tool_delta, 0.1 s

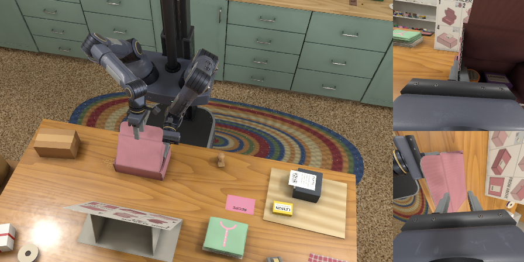R -264 1381 963, -5 96 -27, -25 -28 -93, 44. L -171 1534 943, -19 15 -97, -98 -3 19, 2. Base. Camera 1627, -1 82 58, 100 1 0

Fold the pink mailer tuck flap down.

R498482514503499496500 L500500500500500500498 B500500500
